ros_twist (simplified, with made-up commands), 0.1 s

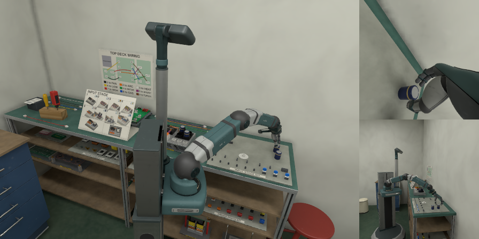R 677 483 68, 30 -16 -94, 46 89 0, 48, tips 15 15 125, 24 78 125, 7 79 125. Base. Camera 2 -777 867, 2 89 -45, 100 0 4

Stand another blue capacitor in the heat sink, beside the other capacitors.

twist: {linear: {x: -0.001, y: 0.009, z: -0.009}, angular: {x: 0.04, y: 0.04, z: 0.05}}
gripper: {position: 0.048}
thumb: {thumb_x: 0.000, thumb_y: 0.000, thumb_z: 0.000}
index: {index_x: 0.000, index_y: 0.000, index_z: 0.000}
middle: {middle_x: 0.000, middle_y: 0.000, middle_z: 0.000}
cmd_vel: {linear: {x: 0.000, y: 0.000}, angular: {z: 0.00}}
